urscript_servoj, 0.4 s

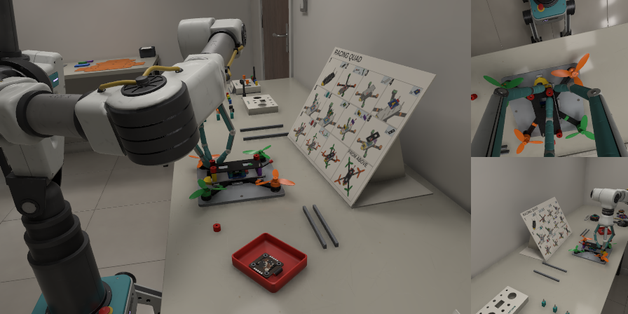R joints 101 38 -80 111 -86 100 -155, 468 -70 58, 0 0 -100, 66 75 0, 22, tips 0 -18 199, 15 8 199, -14 8 199. Torso joints 212. Base. Camera 468 -860 428, 7 90 -42, 99 -11 -8
servoj([1.7702, 0.6605, -1.3984, 1.9374, -1.4962, 1.7368, -2.7129])
rq_move(224)
set_thumb([0.000, -0.018, 0.199])
set_index([0.015, 0.008, 0.199])
set_middle([-0.014, 0.008, 0.199])
set_torso([0.212])
set_base([0.000, 0.000, 0.0000])

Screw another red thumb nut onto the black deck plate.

servoj([1.7703, 0.6596, -1.3988, 1.9368, -1.4963, 1.7371, -2.7100])
rq_move(237)
set_thumb([0.000, -0.013, 0.199])
set_index([0.011, 0.006, 0.199])
set_middle([-0.010, 0.006, 0.199])
set_base([0.000, 0.000, 0.0001])
